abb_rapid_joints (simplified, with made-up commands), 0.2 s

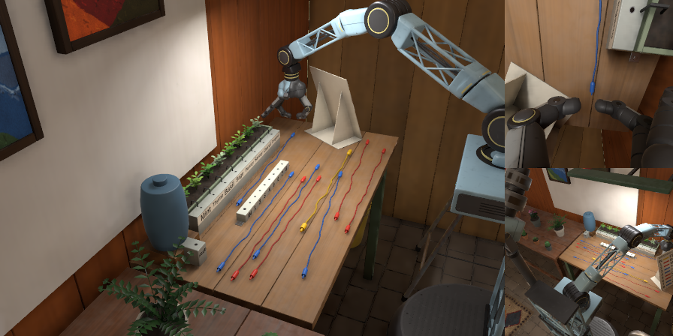R joints 21 58 2 63 -5 60 -22, 857 -314 899, -4 -4 -100, 100 7 -4, 21, tips 0 -25 158, 30 125 157, 0 20 160, -30 124 157. Torso joints 508. Base. Camera 168 1403 1750, 40 -76 -51, -90 -44 -3
MoveAbsJ [21.3,57.9,1.5,63.4,-5.1,60.1,-22.2], v10, fine, tool0;
g_MoveTo 21.3;
Set_thumb [0.0,-24.9,157.5];
Set_index [30.3,124.7,157.0];
Set_middle [0.0,19.8,159.9];
Set_ring [-30.3,124.3,157.4];
Set_torso [508.2];
Set_base [0.0,0.0,0.0];

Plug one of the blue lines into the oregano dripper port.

MoveAbsJ [21.9,59.0,1.9,64.1,-4.4,56.7,-22.0], v150, fine, tool0;
g_MoveTo 20.0;
Set_thumb [0.0,-22.6,156.9];
Set_index [30.3,124.2,156.6];
Set_middle [0.0,20.8,159.7];
Set_ring [-30.3,125.0,156.1];
Set_base [0.1,0.0,0.0];
